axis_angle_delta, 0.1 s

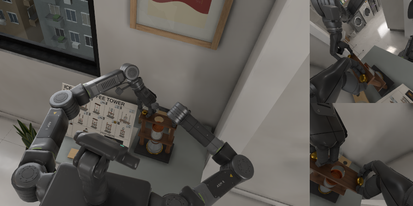R 497 -186 1044, 0 1 -100, 99 -15 0, 23, tips 11 27 124, 24 65 125, 6 64 124, -10 40 58, -22 41 53. L 513 -38 1045, 0 0 -100, 35 94 0, 23, tips 14 -27 125, 24 -66 126, 6 -64 125, -10 -40 59, -21 -39 54. Base. Camera -253 -151 2037, 64 6 -76, 20 -98 9

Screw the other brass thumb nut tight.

right position: 0.0 0.0 0.0; rotation: -0.02 0.02 1.00 22.6; gripper: 2.6; thumb: 0.1 -0.1 0.0; index: 0.0 0.1 0.0; middle: 0.0 0.1 0.0; ring: 0.0 0.1 -0.1; little: 0.1 0.0 0.0
left position: 0.0 0.1 0.0; rotation: 0.01 0.00 1.00 22.8; gripper: 2.8; thumb: 0.1 0.3 0.0; index: 0.0 -0.4 0.0; middle: 0.0 -0.3 0.0; ring: 0.0 0.0 0.0; little: 0.0 0.0 0.0
base: 0.0 0.0 0.0
